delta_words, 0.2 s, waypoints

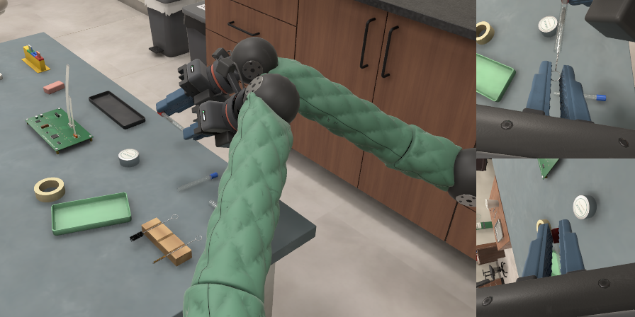R -142 538 935, -84 53 7, 52 78 35, 10. L -79 535 837, -65 59 48, 76 40 52, 11. Camera 666, 0 58 82, 100 -1 0

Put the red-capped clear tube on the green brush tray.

R right 0 close 2 L left 8 away 11 tipaway 0 close 2
